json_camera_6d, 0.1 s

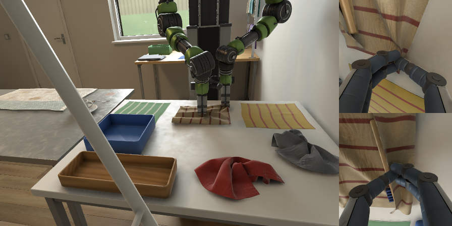R 145 -9 948, 7 91 40, -12 41 -90, 0, tips 0 -5 145, 12 1 147, -12 6 147. L 276 -46 1051, -3 100 -4, 23 4 97, 0, tips 0 8 144, 12 -1 145, -12 -2 145. Base. Camera 451, -7 -90 -42
{"right": {"position": [0.145, -0.009, 0.948], "rotation": [0.991, -0.016, -0.136, -0.118, 0.409, -0.905], "gripper": 0.000, "thumb": [0.000, -0.005, 0.145], "index": [0.012, 0.001, 0.147], "middle": [-0.012, 0.006, 0.147]}, "left": {"position": [0.276, -0.046, 1.051], "rotation": [-0.972, -0.017, 0.234, 0.233, 0.044, 0.971], "gripper": 0.000, "thumb": [0.000, 0.008, 0.144], "index": [0.012, -0.001, 0.145], "middle": [-0.012, -0.002, 0.145]}, "base": [0.000, 0.000, 0.000]}

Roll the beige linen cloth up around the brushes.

{"right": {"position": [0.144, -0.014, 0.945], "rotation": [0.991, -0.014, -0.135, -0.120, 0.376, -0.919], "gripper": 0.000, "thumb": [0.000, 0.020, 0.130], "index": [0.012, -0.019, 0.136], "middle": [-0.012, -0.015, 0.136]}, "left": {"position": [0.276, -0.046, 1.052], "rotation": [-0.972, -0.016, 0.234, 0.233, 0.045, 0.971], "gripper": 0.000, "thumb": [0.000, -0.014, 0.131], "index": [0.012, 0.016, 0.136], "middle": [-0.012, 0.014, 0.136]}, "base": [0.000, 0.000, 0.000]}
